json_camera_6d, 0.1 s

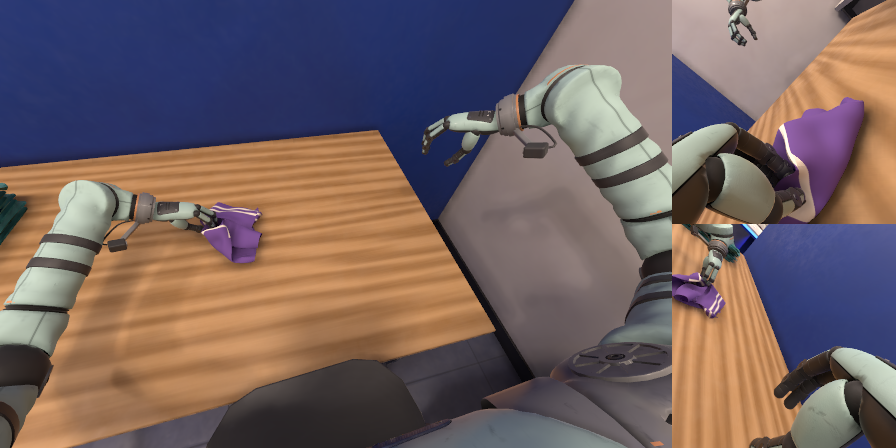R 212 -144 489, -25 48 84, -84 -53 6, 38, tips 13 14 105, 18 65 105, 3 65 105. L -314 12 579, 28 48 83, -90 42 6, 1, tips 14 -35 103, 17 -49 105, 3 -48 104. Base. Head -15 45. Camera 1339, 4 -60 -80
{"right": {"position": [0.212, -0.144, 0.489], "rotation": [-0.477, 0.697, -0.535, -0.844, -0.533, 0.057], "gripper": 0.038, "thumb": [0.013, 0.014, 0.105], "index": [0.018, 0.065, 0.105], "middle": [0.003, 0.065, 0.105]}, "left": {"position": [-0.314, 0.012, 0.579], "rotation": [0.323, 0.766, -0.556, -0.903, 0.425, 0.061], "gripper": 0.001, "thumb": [0.014, -0.035, 0.103], "index": [0.017, -0.049, 0.105], "middle": [0.003, -0.048, 0.104]}, "base": [0.000, 0.000, 0.000], "head": [-0.262, 0.786]}

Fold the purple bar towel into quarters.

{"right": {"position": [0.212, -0.144, 0.489], "rotation": [-0.477, 0.697, -0.536, -0.844, -0.534, 0.057], "gripper": 0.038, "thumb": [0.013, 0.014, 0.105], "index": [0.018, 0.065, 0.105], "middle": [0.003, 0.065, 0.105]}, "left": {"position": [-0.311, 0.011, 0.580], "rotation": [0.323, 0.766, -0.557, -0.903, 0.425, 0.061], "gripper": 0.019, "thumb": [0.012, -0.023, 0.105], "index": [0.017, -0.054, 0.106], "middle": [0.003, -0.052, 0.105]}, "base": [0.000, 0.000, 0.000], "head": [-0.260, 0.785]}
